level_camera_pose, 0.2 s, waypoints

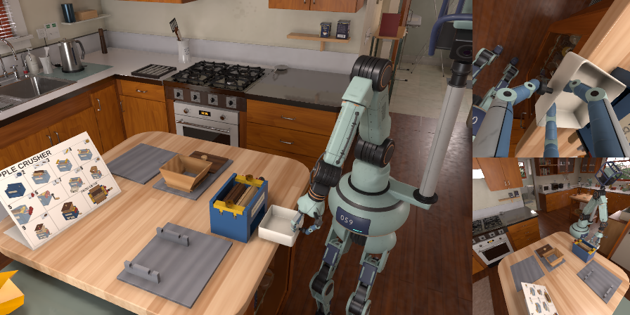R 223 873 1013, -25 96 11, -87 -27 41, 39, tips 0 -30 151, 23 12 148, -22 13 147. Base. Camera 1845, -1 50 87, 100 1 0
R556718503475596511413473541039t500500500i500500500m500500500 B500500500

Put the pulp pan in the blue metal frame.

R553719504475596511413473542024t500511497i495492497m505493497
